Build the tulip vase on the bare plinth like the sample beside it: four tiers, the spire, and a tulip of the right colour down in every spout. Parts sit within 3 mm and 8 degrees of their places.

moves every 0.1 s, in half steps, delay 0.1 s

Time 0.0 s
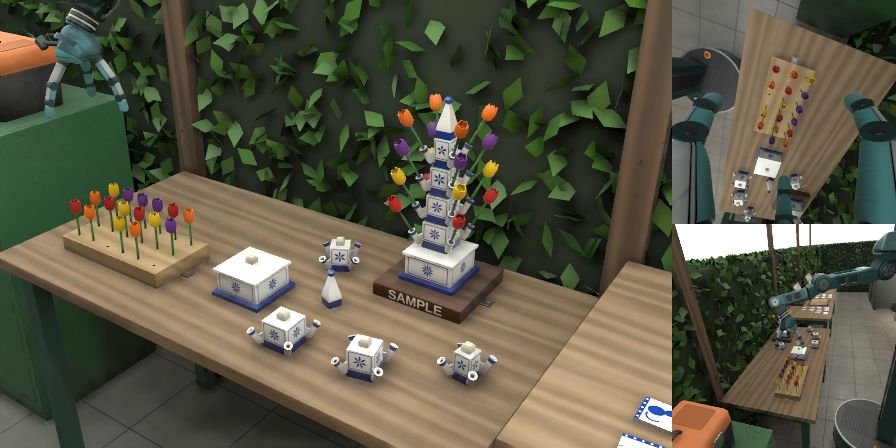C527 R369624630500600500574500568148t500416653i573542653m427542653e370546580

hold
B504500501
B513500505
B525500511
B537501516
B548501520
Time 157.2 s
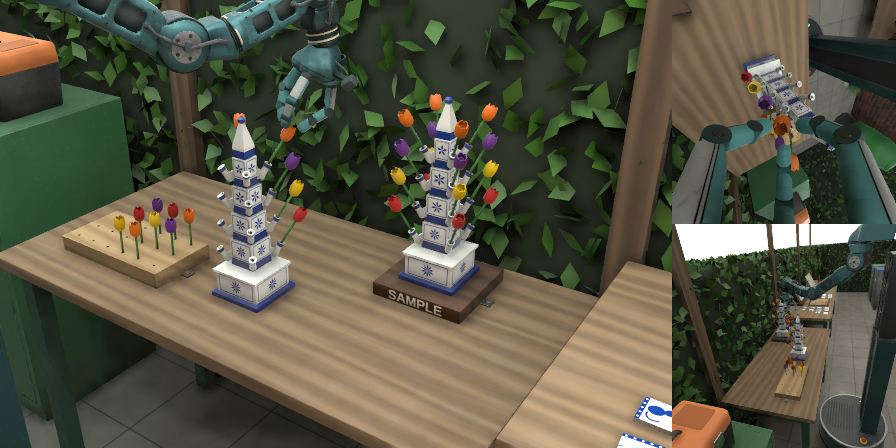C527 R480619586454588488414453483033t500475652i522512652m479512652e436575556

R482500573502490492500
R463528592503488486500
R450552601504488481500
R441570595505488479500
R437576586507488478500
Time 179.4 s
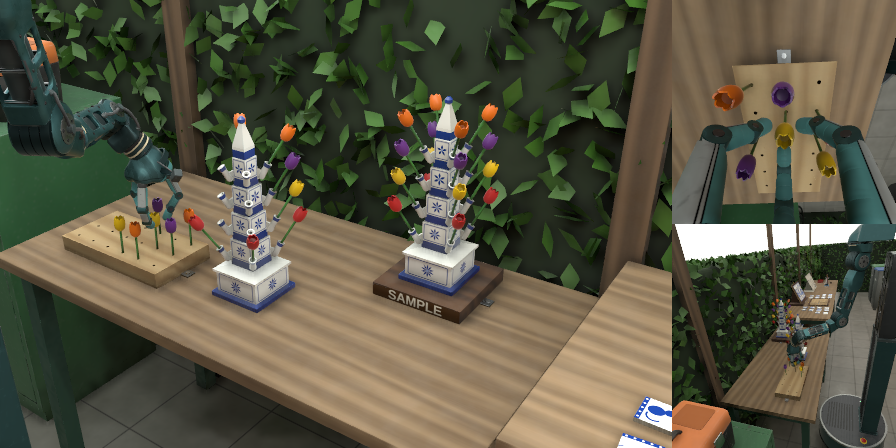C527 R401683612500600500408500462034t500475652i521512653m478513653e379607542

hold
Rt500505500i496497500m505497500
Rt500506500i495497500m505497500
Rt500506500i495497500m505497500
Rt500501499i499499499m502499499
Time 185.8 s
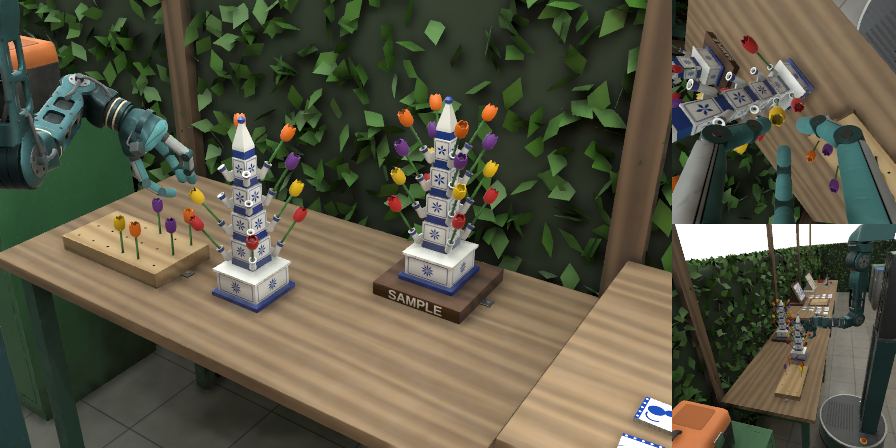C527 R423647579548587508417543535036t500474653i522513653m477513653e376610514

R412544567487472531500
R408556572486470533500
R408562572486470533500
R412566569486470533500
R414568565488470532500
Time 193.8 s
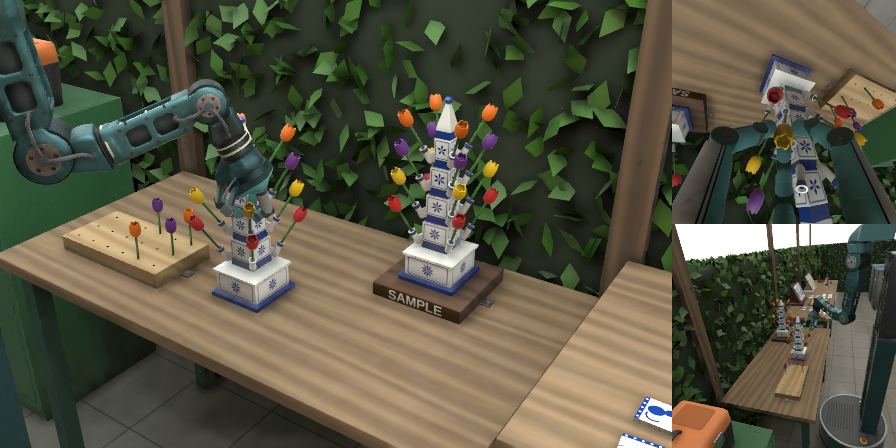C527 R460653557497588548426465558022t500480653i517510653m484509653e387610523

Rt500494500i506503500m494504500
hold
hold
hold
R501496497
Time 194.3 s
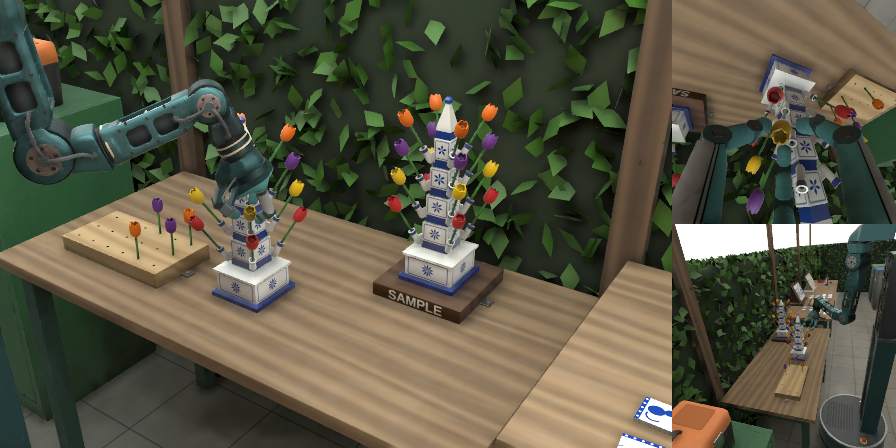C527 R460653557497588548426465558035t500474653i522513653m478513653e387610523

R500488490
R500476483
R497464478499498498500
R484458487497494495500
R460460508497490492500
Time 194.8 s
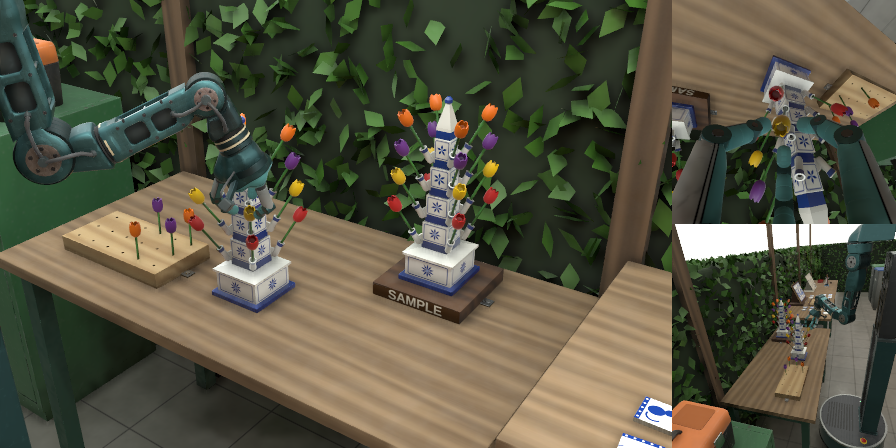C527 R460648554497588548426466558036t500474652i523513653m477513653e387610523

R435468536495488489500
R419476562492486488500
R413486578488486489500
R416498586486488490500
R422510589487486492500
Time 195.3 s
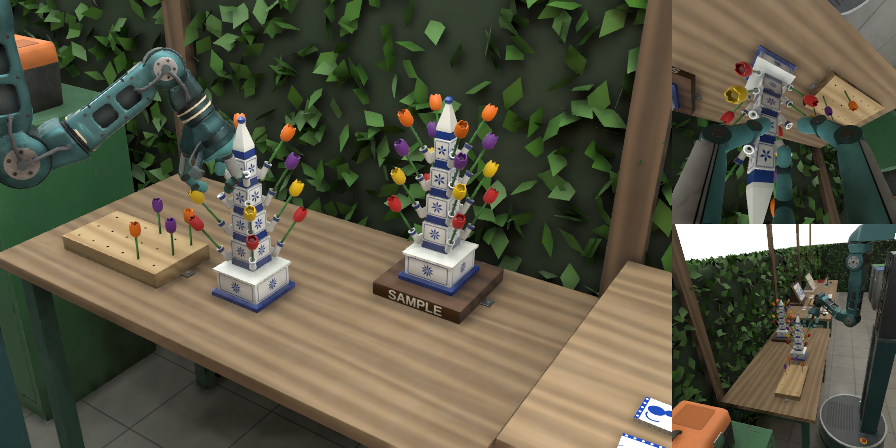C527 R443640565501591541417478551036t500474652i523513653m477513653e376610520

R426520591487484492500
R429536591483482492500
R432552592478478496500
R439568585473476503500
R448582574471476507500
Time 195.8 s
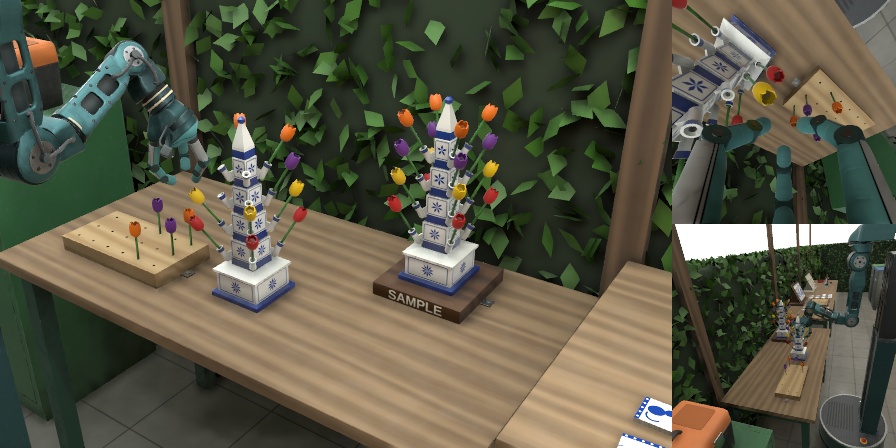C527 R424648588503596526409492541036t500474652i523513653m477513653e378610524

R458588562470478506500
R464588551475482502500
R470584537482486498500
R480576523489492495500
R488564511495496496500
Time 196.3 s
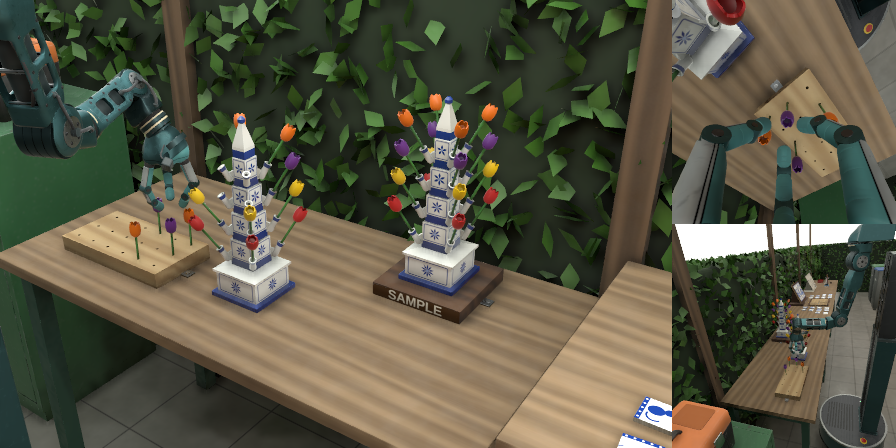C527 R412670603499600502403498525036t500474652i523513653m477513653e382607542

R495552503
R500536500
R502520499
R502510499
R500504500
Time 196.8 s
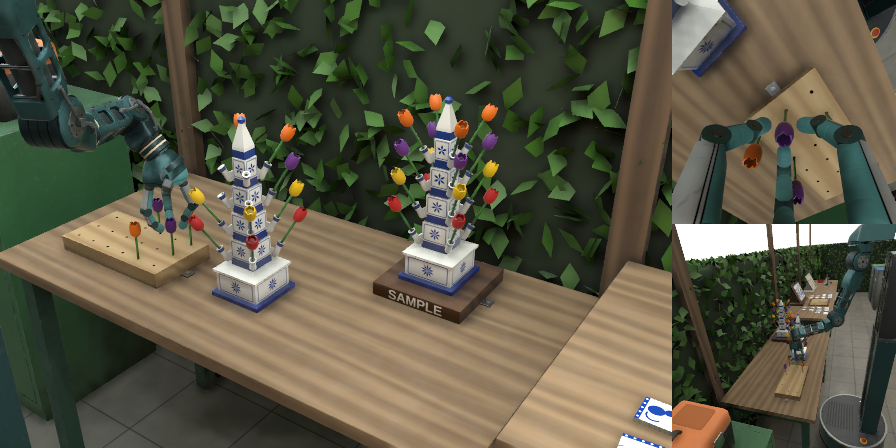C527 R411683605500600500403500523036t500474652i523513653m477513653e382606547

hold
hold
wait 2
Rt500505500i495497500m506497500
hold
Rt500505500m506497499
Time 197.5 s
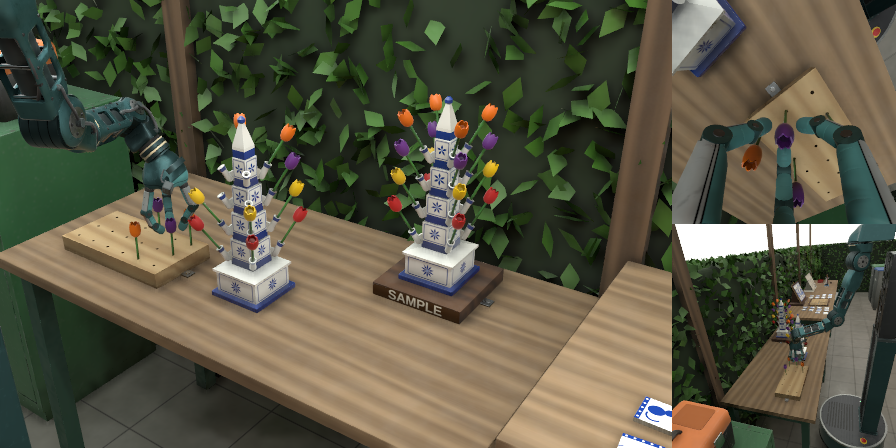C527 R411683605500600500403500523032t500476653i521512653m479512653e382606547

Rt500505500i495497500m506497499
Rt500505500i495497500m505497500
Rt500505500i495497500m504497500
Rt500502499i497498498m503498498
Rt500505497i493496496m507496496
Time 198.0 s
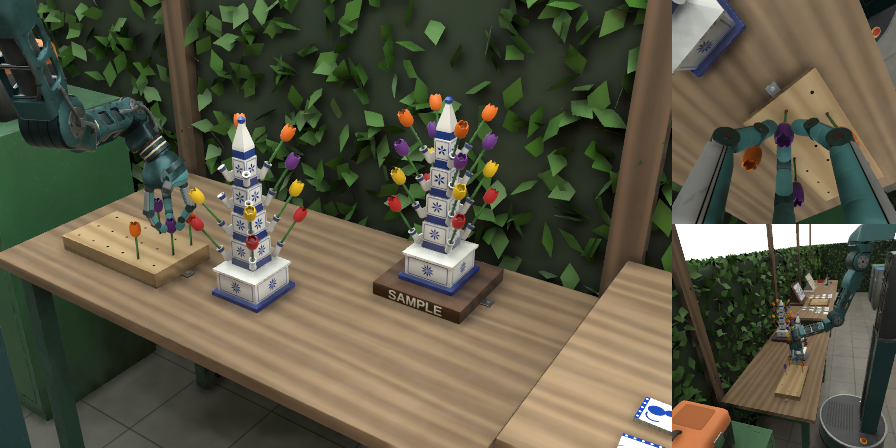C527 R411683605500600500403500523020t500482653i516509654m485509654e382606547

Rt500508495i489494493m511494493
Rt500509496i488493494
R500494500i489494494
R500482500
R500460500
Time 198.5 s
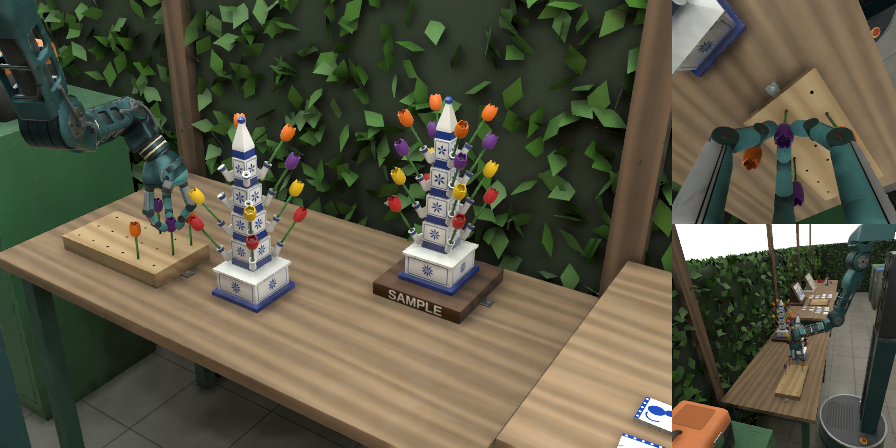C527 R411682605500600500403500524019t500482652i516509652m485508652e382606547

R502436499
R512416489503498491500
R530408473507496474500
R543402456509496463500
R547394444510498457500
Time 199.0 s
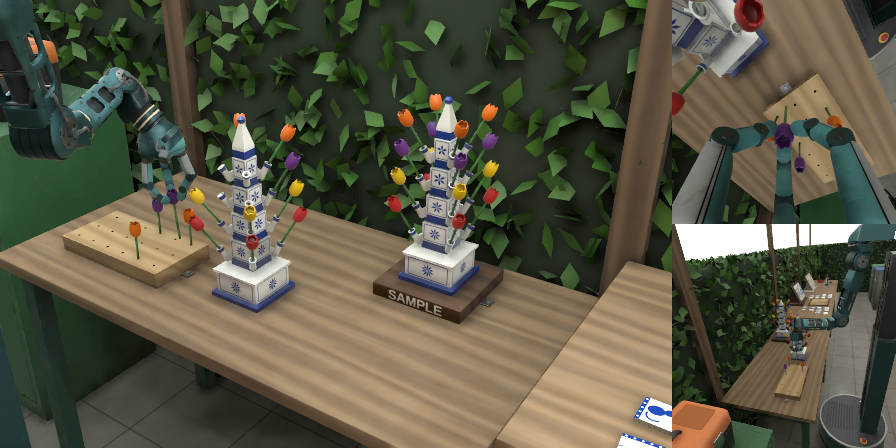C527 R415663601512599503403511522019t500482652i516509652m485508652e380608540

R542390438510502457500
R532390433509504460500
R522398432506506467500
R515410432505506472500
R513434441505506479500
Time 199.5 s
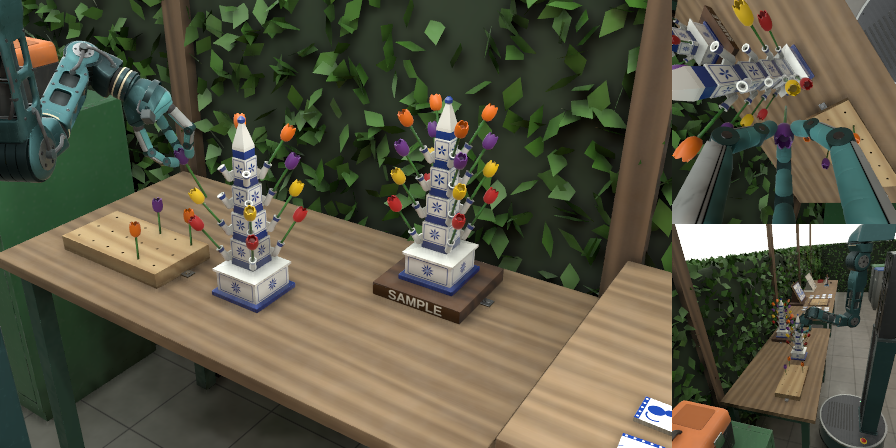C527 R425634584544589511412540527019t500482652i516509652m485508652e377610522

R514460452503506486500
R513484469500506490500
R511502488
R507508500
hold
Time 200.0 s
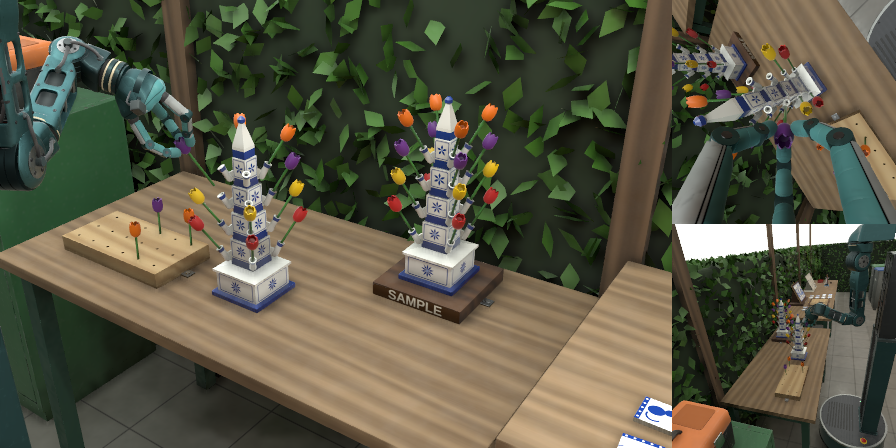C527 R428627575553584510418548531019t500482652i516509652m485508652e376610513

hold
hold
hold
hold
R504510502498500501500
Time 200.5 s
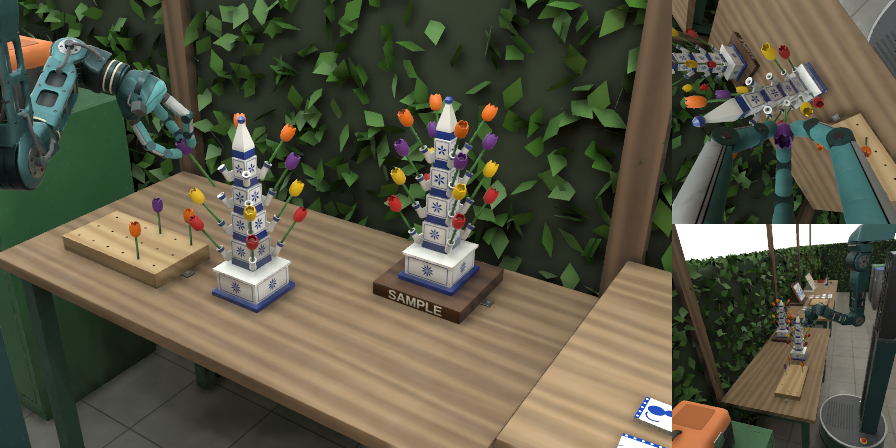C527 R428628576553584510418548531019t500482652i516509652m485508652e376610513

R509520503496502501500
R514528503
R515530504
R517532503
R518530502
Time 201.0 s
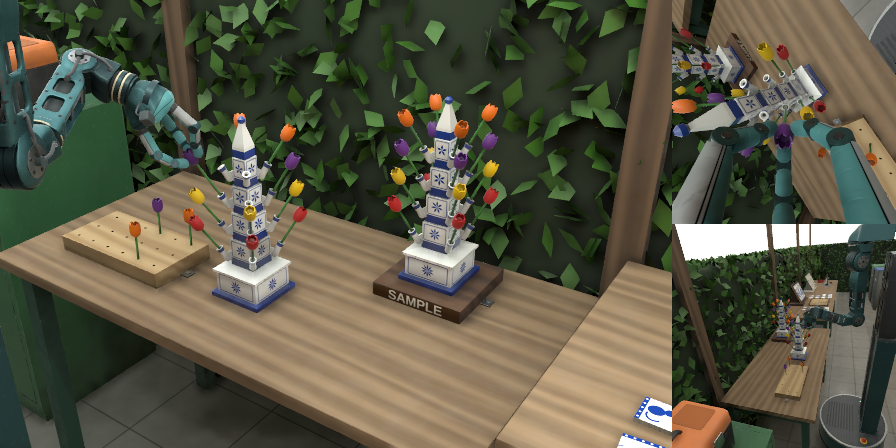C527 R431634576553584508418549531019t500482652i516509652m485508652e376610514

R514524503
R508516502
hold
hold
R500500500
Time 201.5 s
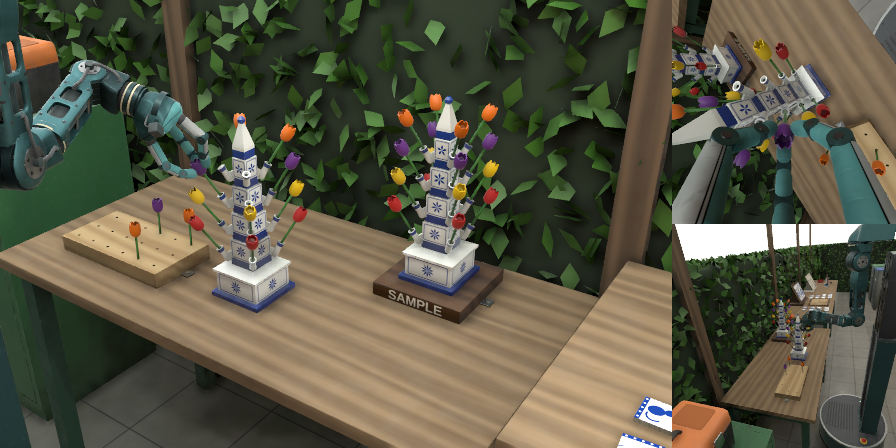C527 R434638577553584508418549531019t500482652i516509652m485508652e375610514

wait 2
Rt500504499i495497498m505497498
Rt500501500i499500500m501500500
Rt500499500i501500500m499500500
Rt500498500i501501500m499501500
Rt500498499i502501499m498501499
Rt500497499i502501499m498501499
Rt500494500i505503500m494503500
hold
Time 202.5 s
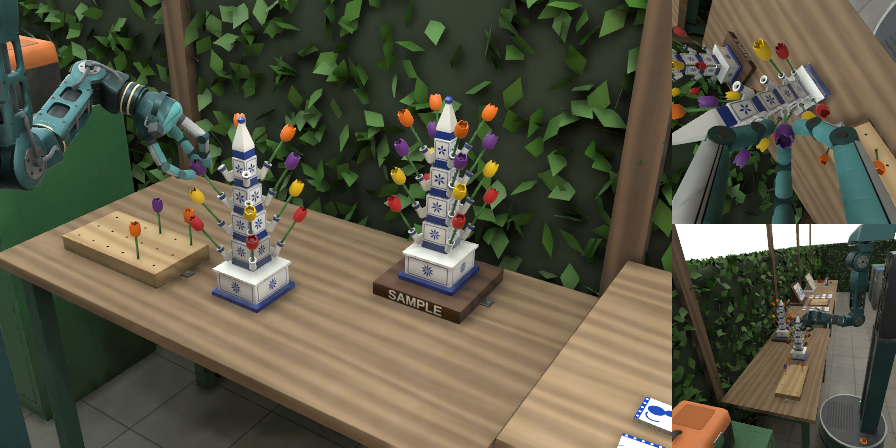C527 R434638577553584508418549531025t500478652i518511652m483510652e375610514

hold
hold
R497494499m499501500
R490486500
R480478499
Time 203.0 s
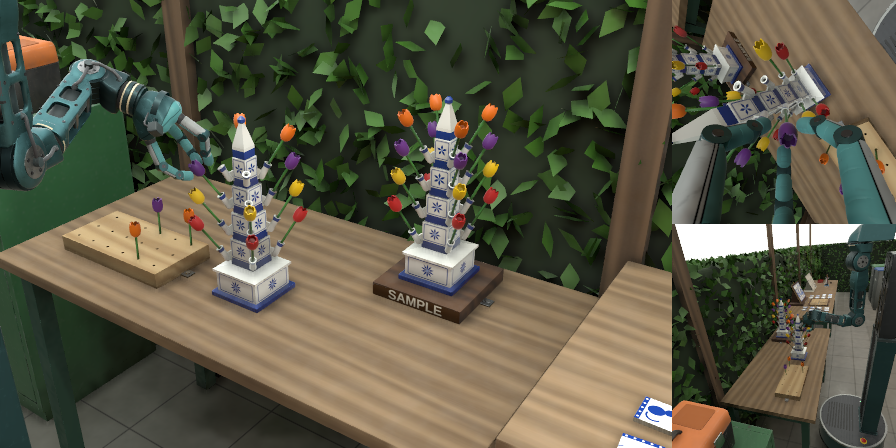C527 R434638577553584508418549531035t500474652i522513653m478513652e375610514

R472468502498498501500
R468474517496492505500
R463494542494484509500
R460518566491476516500
R456540585487468521500
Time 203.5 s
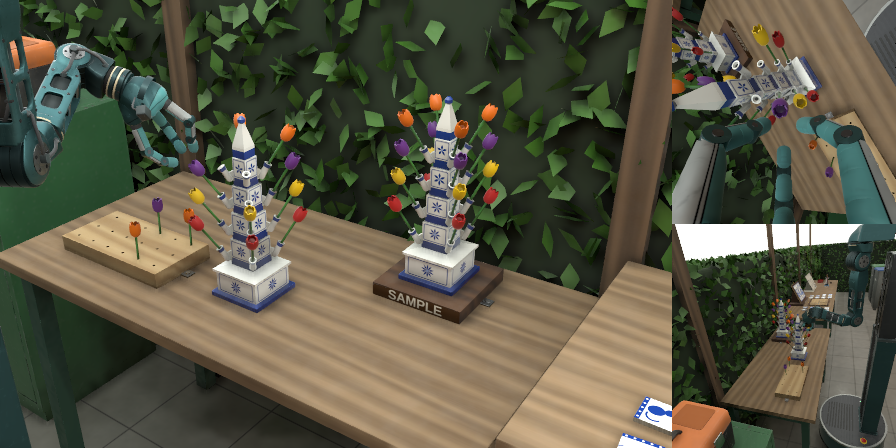C527 R425633583549587510414546522036t500474652i522513653m477513652e376610517

R454554593485466524500
R452562593485466524500
R452568590485466524500
R453574587486466526500
R456576588488466525500
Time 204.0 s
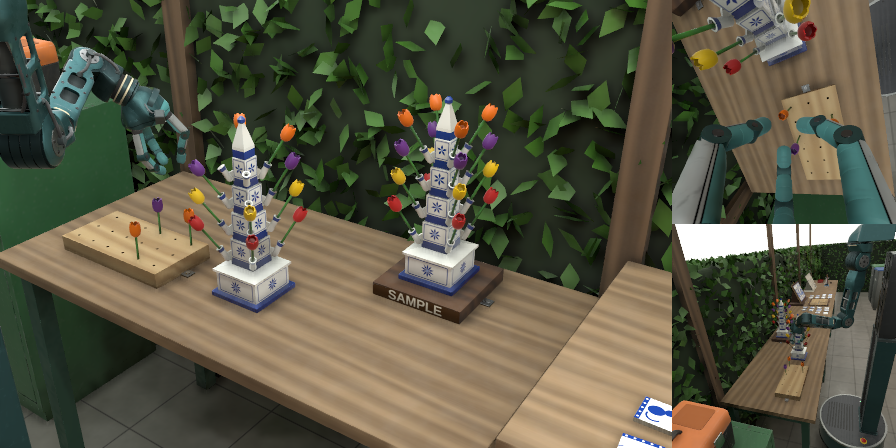C527 R412649607526596508404527489036t500474652i522513653m477513652e377609533

R456576588488466525500
R457578582490468524500
R458578574491470523500
R468574556493476519500
R481568532498486511500
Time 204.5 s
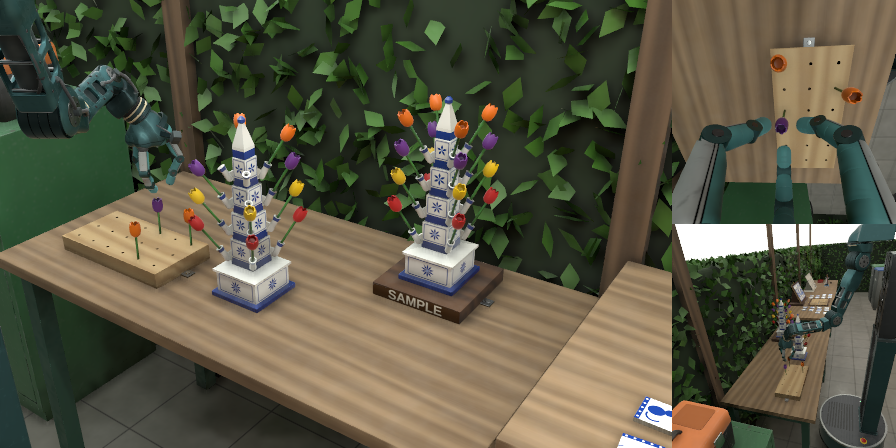C527 R400670628504600501409503459036t500474652i522513653m477513652e378604553

R492560513501494504500
R498544501501498502500
R501528497
R500516500
R500508500
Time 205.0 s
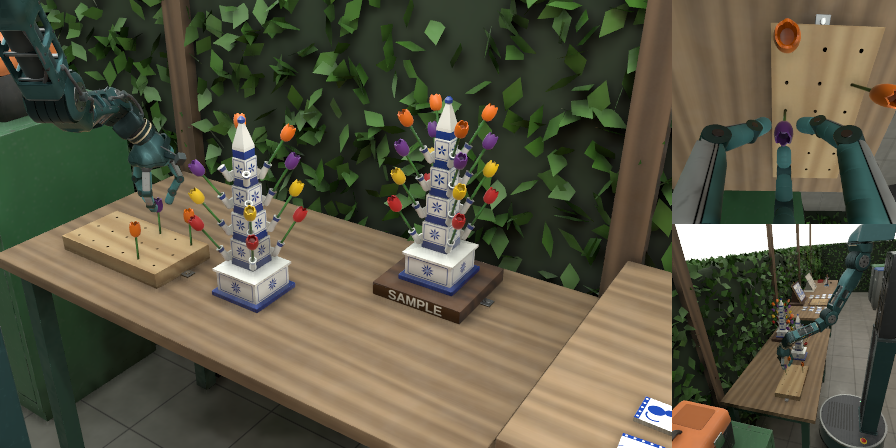C527 R398682630500600500411500455036t500474652i522513653m477513652e379600561

R501504502
hold
hold
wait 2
Rt500505500i495497500m504498500
hold
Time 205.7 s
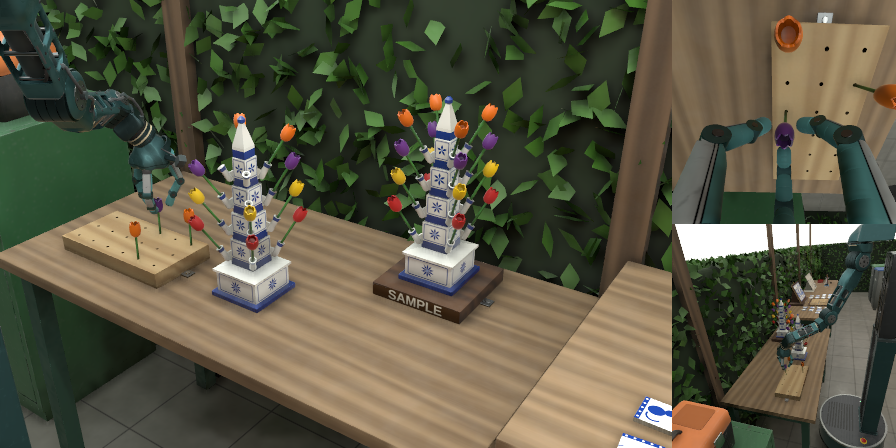C527 R398683631500600500411500455036t500474652i522513653m477513652e379599562

Rt500505500
Rt500505500i495497500m504498500
Rt500505500i495497500m504498500
Rt500505500i495497500m504498500
Rt500501499i498499499m501499499
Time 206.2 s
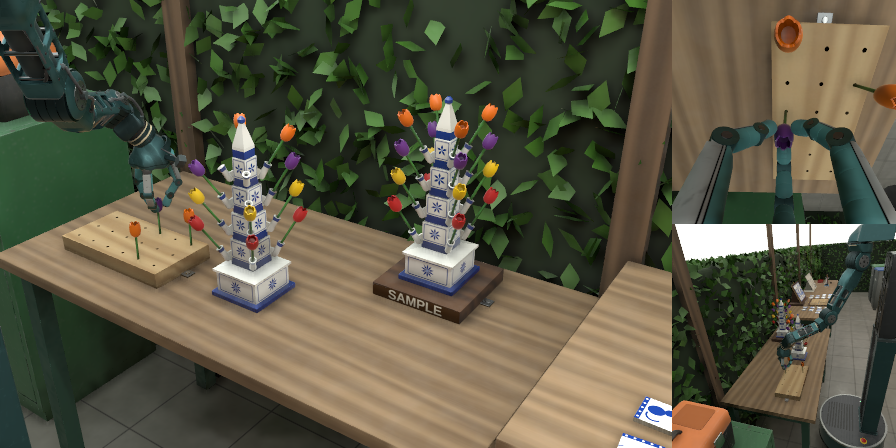C527 R398683631500600500411500455022t500482653i516509653m482510653e379599562

Rt500504497i494497496m505497497
Rt500507496i490494494m510494495
Rt500509496i489493494m511494495
R500494500
R499486498
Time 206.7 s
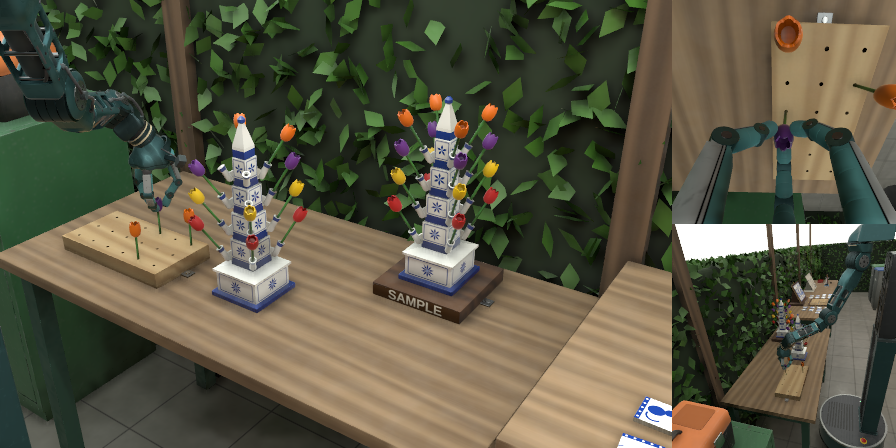C527 R398683631500600500411500455019t500483652i515508652m483510652e379599562

R499470498
R500448500
R510428493501500502500
R529416478501502504500
R550410464500504507500
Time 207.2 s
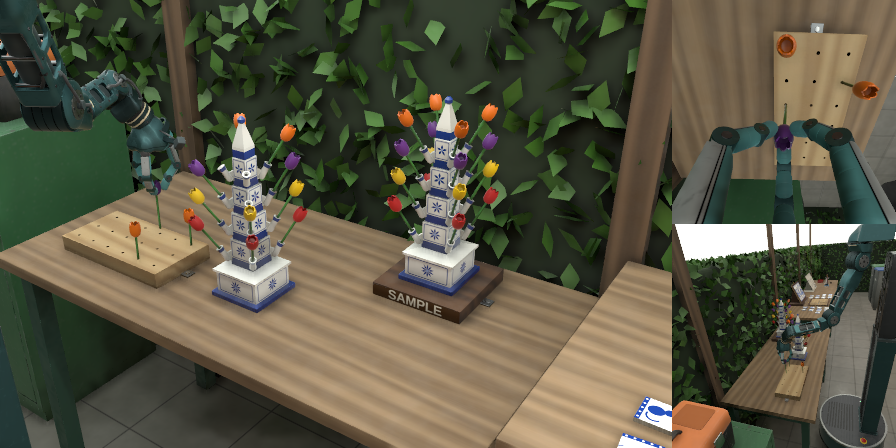C527 R399670630499600501410500456019t500483652i514508652m483510652e379602557

R567408452502506511500
R573406448503506512500
R573402451506504513500
R568398454509502513500
R563394457512502514500
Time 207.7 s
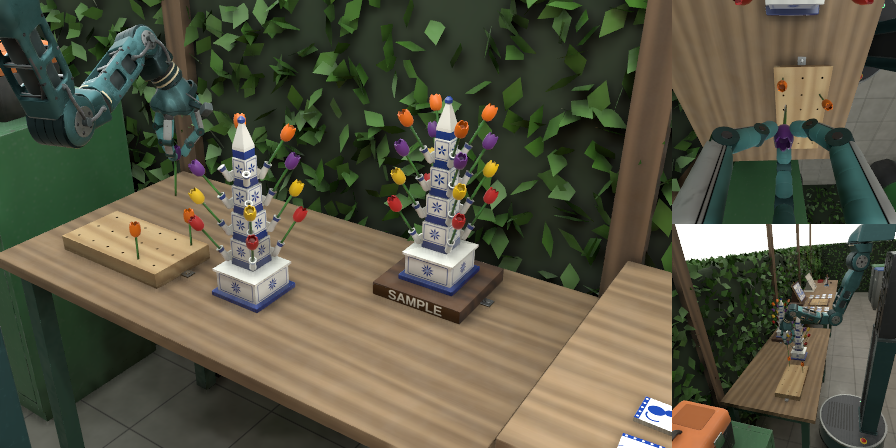C527 R417645617489599506409492459019t500483652i514508652m483510652e385605548

R562392456513504513500
R561394447515504514500
R561408433514506517500
R564422416514508517500
R563444400515510514500
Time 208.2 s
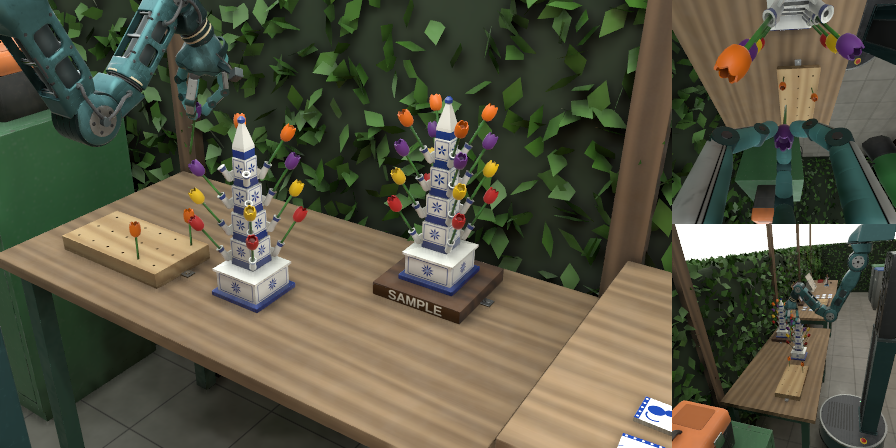C527 R432618602476595520409485462019t500483652i514508652m483510652e396604546

R556464390513512513500
R552484380514516510500
R547500377514520507500
R544516376516524502500
R546530382518528495500
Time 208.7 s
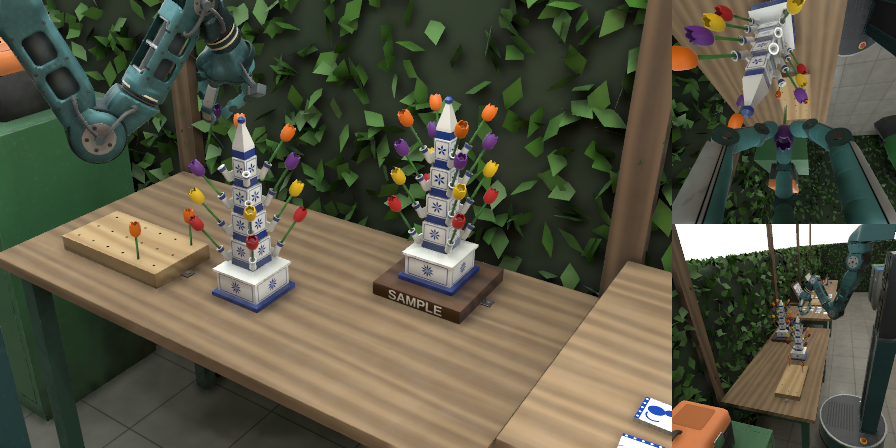C527 R447612572472589537406482473019t500483652i514508652m483510652e404605532

R550544399518528490500
R552552424513528487500i490495495m511493495
R545554453507522486500
R533548480502514489500
R521538498500508493500
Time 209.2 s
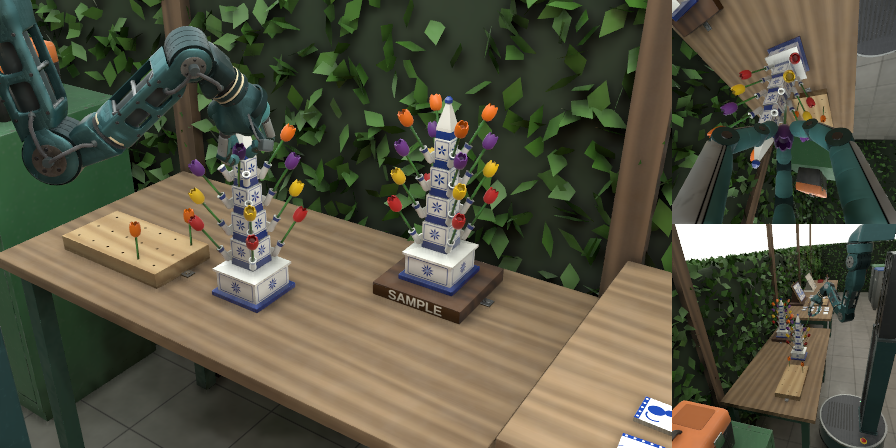C527 R459624552490585552401493493019t500483652i515508652m483510652e393609520

R509522506
R502512506
R499504503
hold
hold
hold
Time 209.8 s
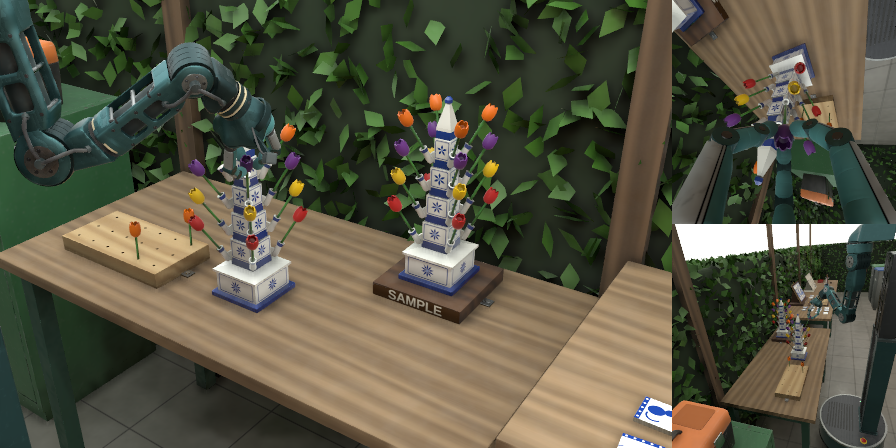C527 R461628553493585552400495495019t500483652i515508652m483510652e389609521

hold
R501510504
R500520510503500501500
R497528514
R497530517
R495532518
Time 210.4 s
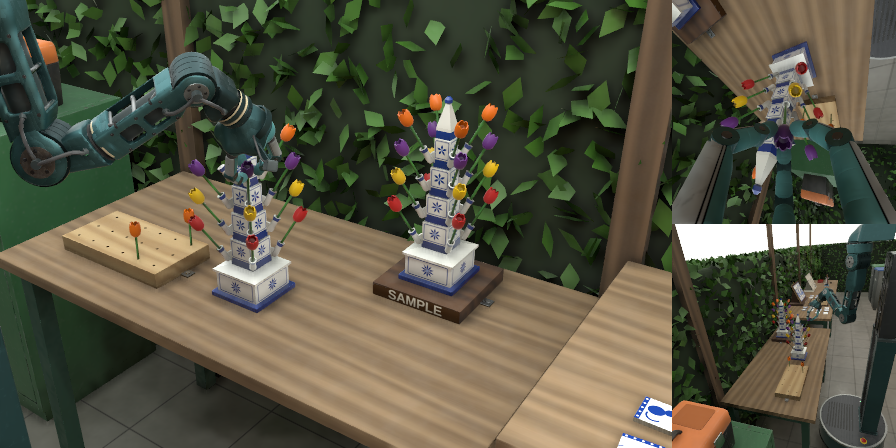C527 R461632555493584553400495495019t500483652i515508652m483510652e387610521

R497532517
R497524514
R498514508
R501506504
hold
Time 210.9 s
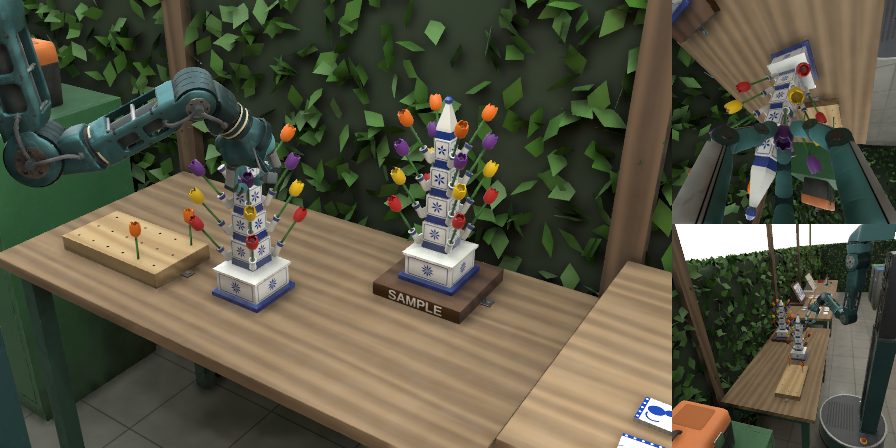C527 R460639558493584553400495495019t500483652i515508652m483510652e384610521

R500500500t500507497i490495495m511493494
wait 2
Rt500504499i495497498m505496498
Rt500501500i499500500m500500501
Rt500499500i501500500m499501500
Rt500498500i501501500m499501500
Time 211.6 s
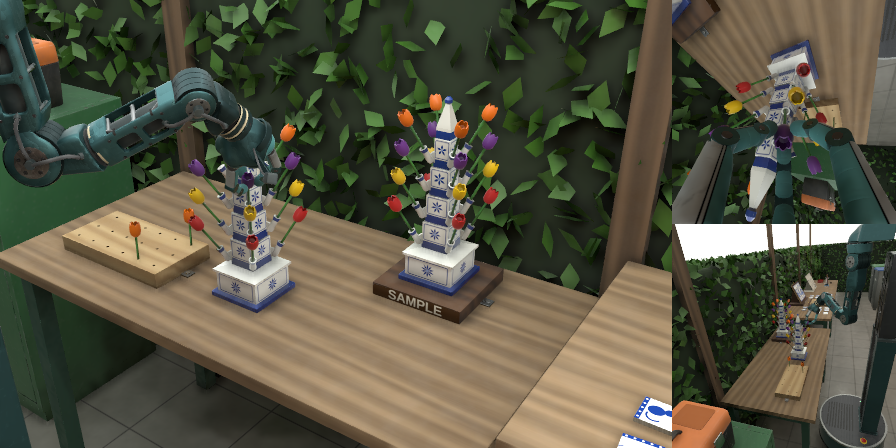C527 R460639558493584553400495495021t500482652i515509653m482510653e384610521

Rt500498499i502501499m498501499
Rt500497499i502501499
Rt500494500i506504500m495503500
Rm497502500
hold
hold
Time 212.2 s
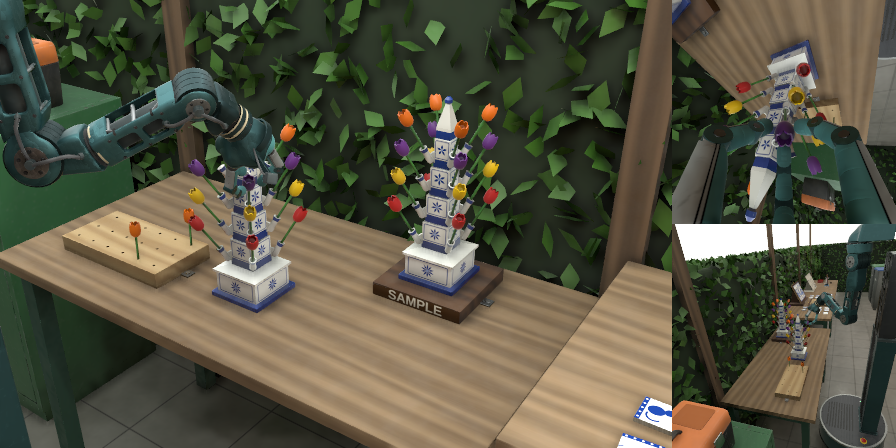C527 R460639558493584553400495495033t500475652i521512652m478513652e384610521

R501496497t500499500
R502486489
R500470483499498498500
R498454482
R486436493495494496500
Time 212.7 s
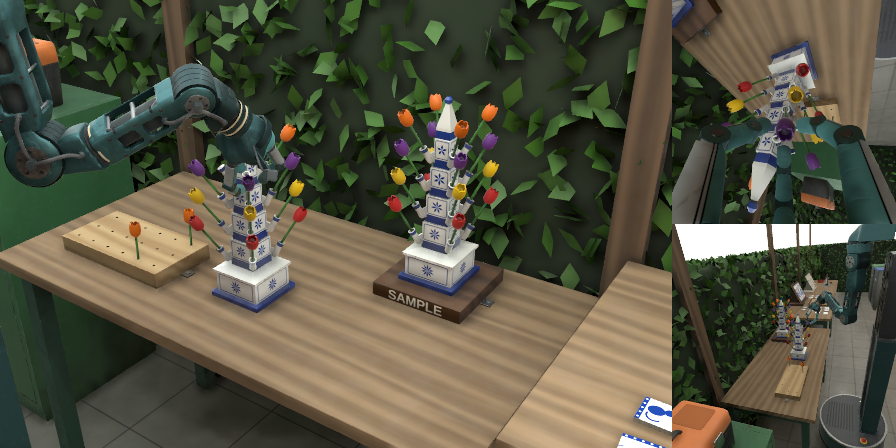C527 R461635556493584553400496494035t500474652i522513652m478513652e385610521

R470418516492490491500
R464412543487490487500
R467418568484494484500
R477438591486498483500
R486464608489504483500
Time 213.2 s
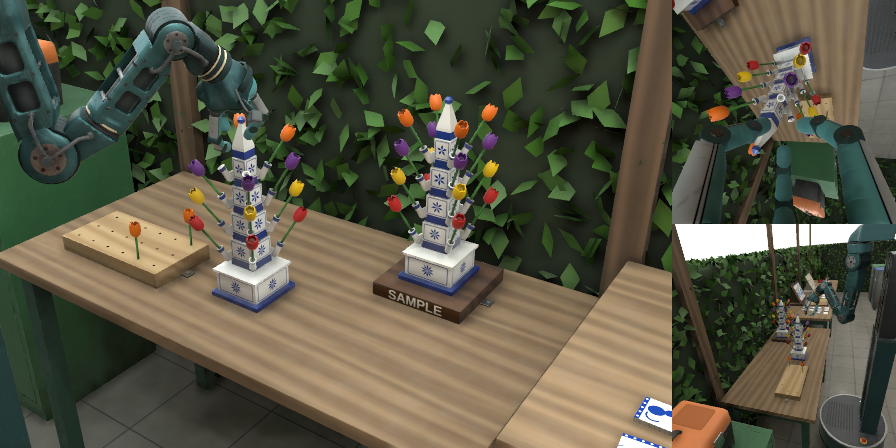C527 R454615563499589545401505489035t500474652i522513652m478513652e390609524

R482494616488508486500
R465520613485508488500
R442542597483508492500
R419558574481508496500
R406572554479508502500
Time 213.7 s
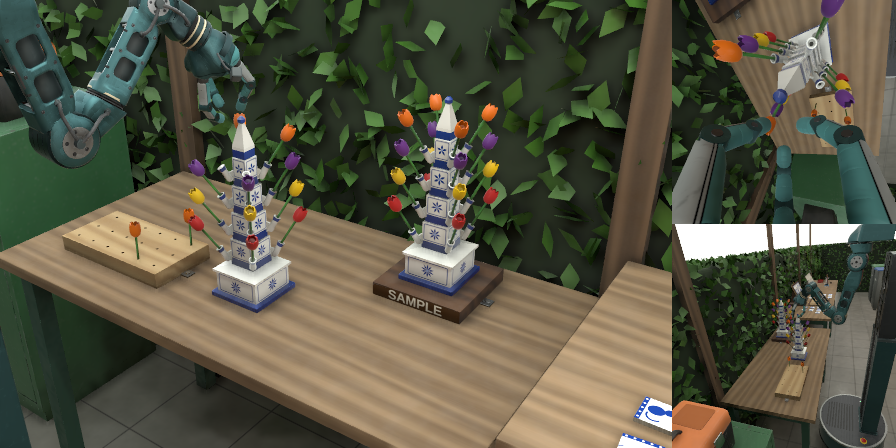C527 R446616591512594532401515493035t500474652i522513652m478513652e389608535

R404582536480508506500
R416592530481506508500
R433604536481504511500
R454612546482500512500
R473614552485496510500
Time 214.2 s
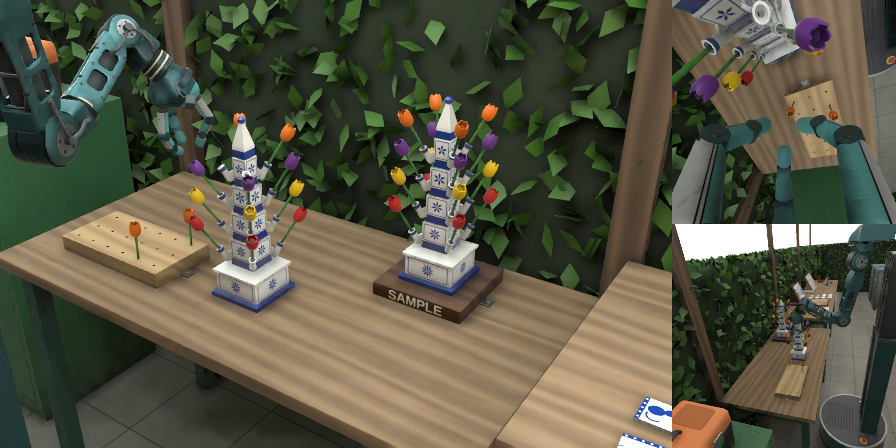C527 R423639602509599513400509497035t500474652i522513652m478513652e382609536

R485616553486494507500
R492614549488492508500
R495604539493490507500
R498592526496492505500
R500574514499496503500
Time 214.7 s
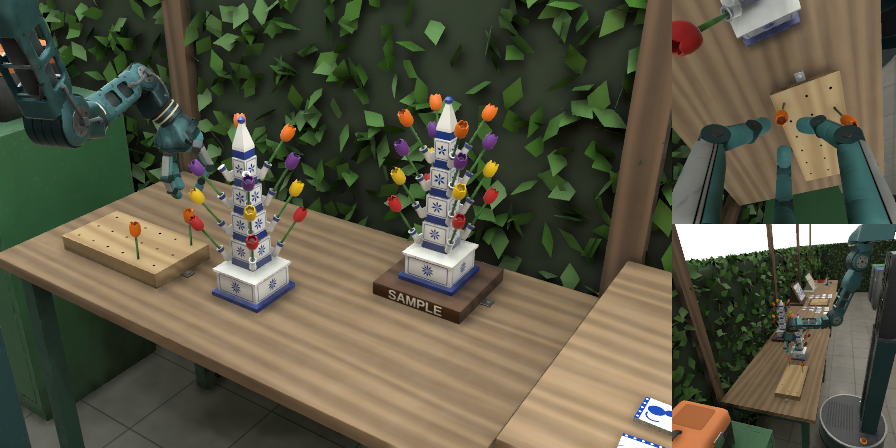C527 R419669614501600500400501491035t500474652i522513652m478513652e384605549

R501556504
R502538499
R502522499
R500510500
hold
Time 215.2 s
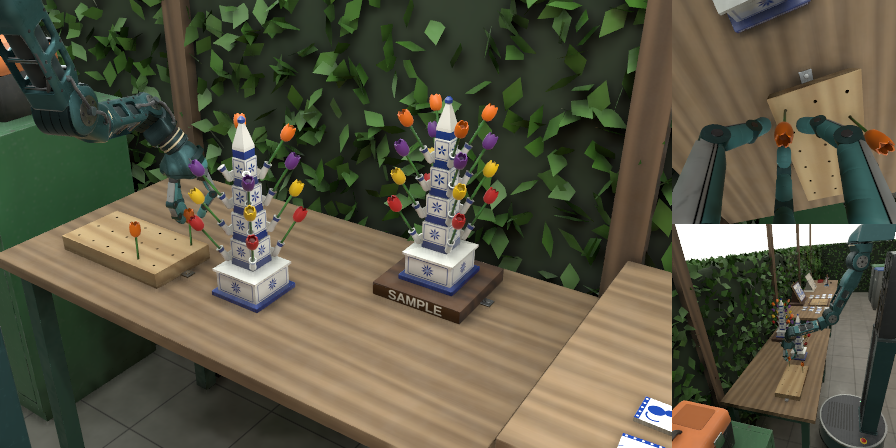C527 R419683616500600500401500489035t500474652i522513652m478513652e385603554

hold
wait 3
Rt500504500i496498500m504498500
hold
Rt500504500i496498500
Rt500504500i496497500m504498500
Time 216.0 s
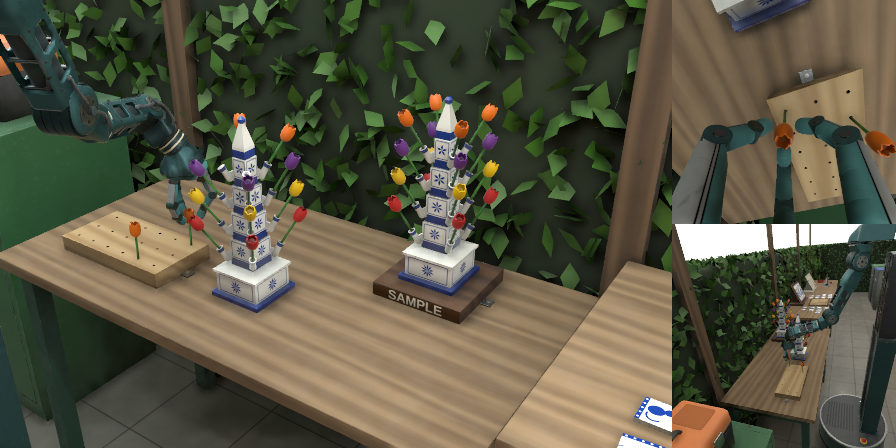C527 R418683616500600500401500489030t500477652i520512653m480511652e385603554

Rt500504500i496498500m504498500
Rt500504500i496497500
Rt500504500i495497500m504498500
Rt500501500i498499499m502499499
Rt500504498i494496496m506496497
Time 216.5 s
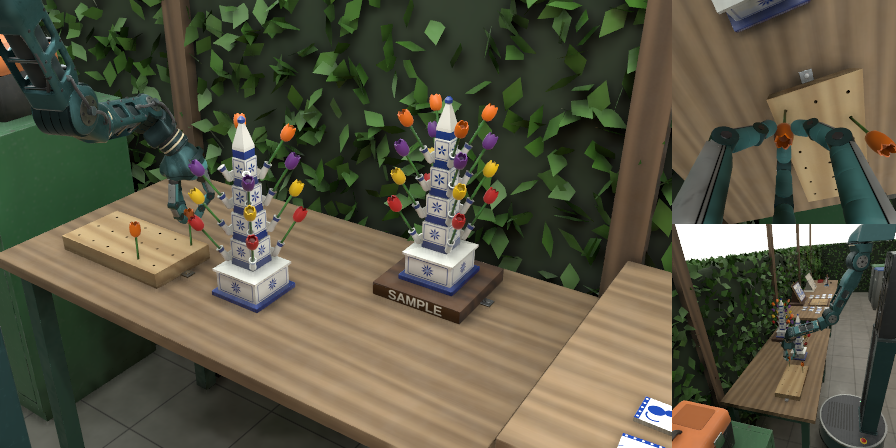C527 R418683616500600500401500489021t500481653i516509653m484509653e385603554

Rt500507496i490494494m510494494
R501496502t500508496i489494494m511494494
R500486500m510494495
R502468499
R502448499
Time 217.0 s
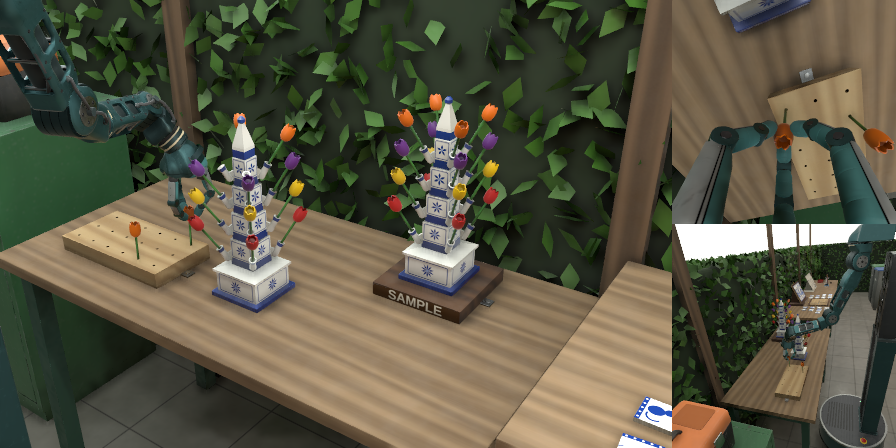C527 R419681616500600500401500489019t500482652i515509652m485509652e385603554

R507426496501500494500
R514408485503502486500
R524398472503506476500
R531394460506510467500
R530394448508514466500
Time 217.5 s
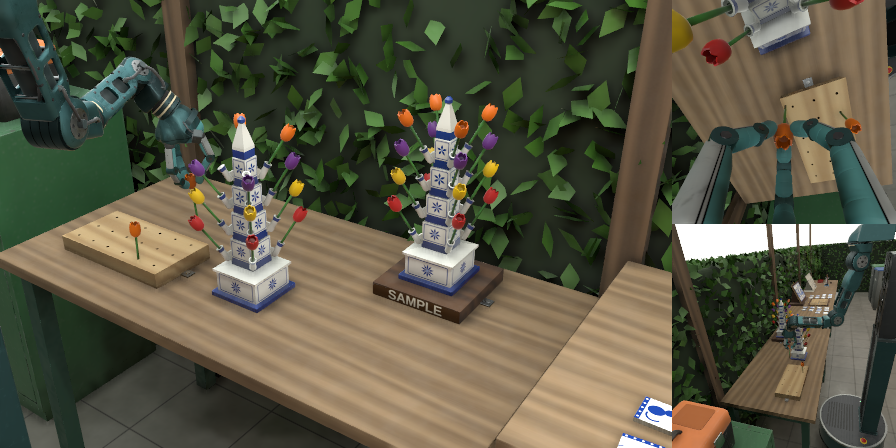C527 R423659612513599502401513492019t500482652i515509652m485509652e383606546

R526394442509516467500
R520396436509518470500
R512400432511520473500
R504402427512520478500
R501406422512522482500
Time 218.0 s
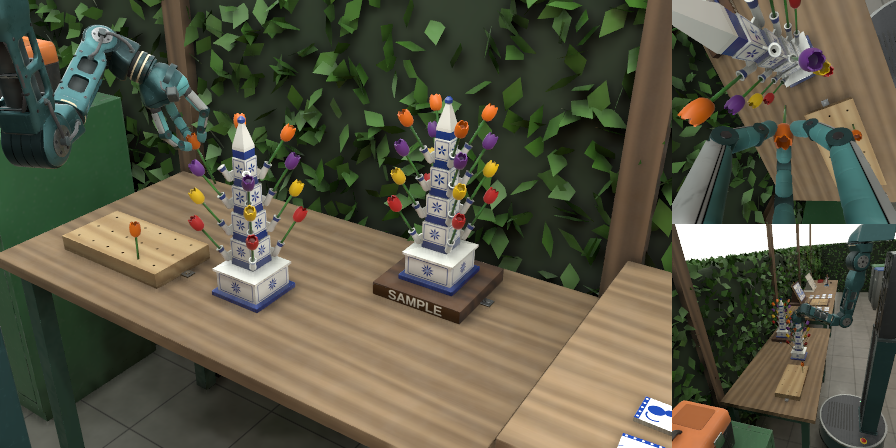C527 R429631596540591508408539510019t500482652i515509652m485509652e379609534

R497418425513522487500
R495432428512520489500
R499454441512516492500
R504476456508512494500
R508494473505508497500
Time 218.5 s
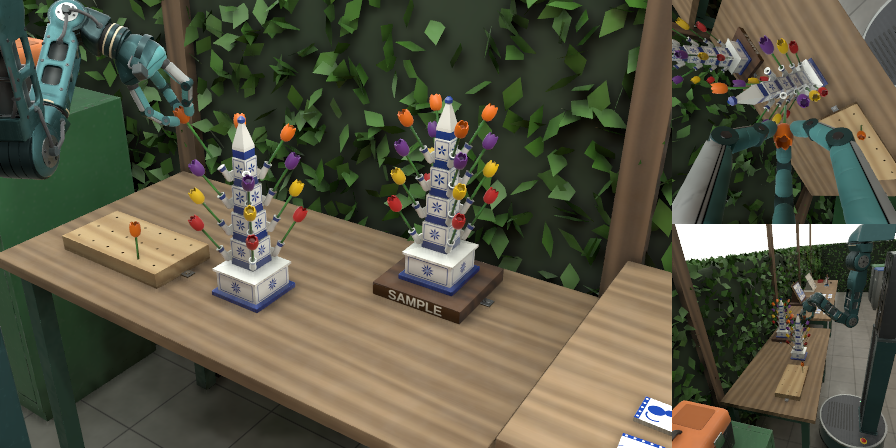C527 R428613578550586511416545529019t500482652i515509652m485509652e377610525

R508504490
R506506501
hold
R500502500
hold
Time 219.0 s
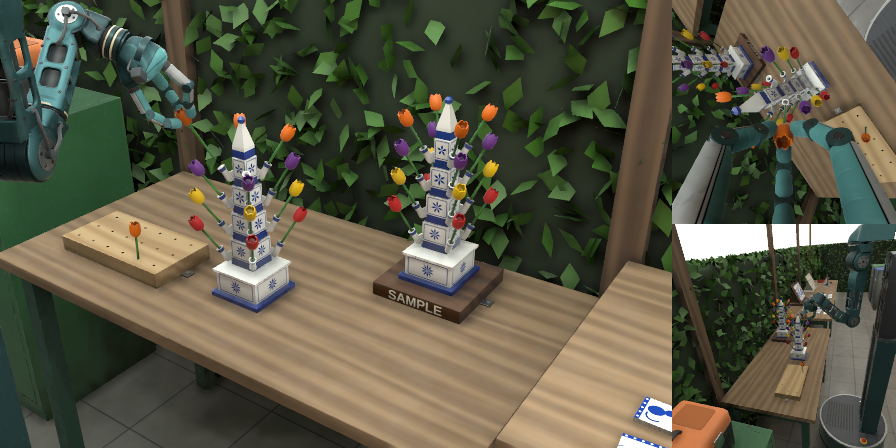C527 R430613576551585511417545532019t500482652i515509652m485509652e377610522

R500500500
hold
hold
R504510502499502498500
R509520503496502498500
R514526503
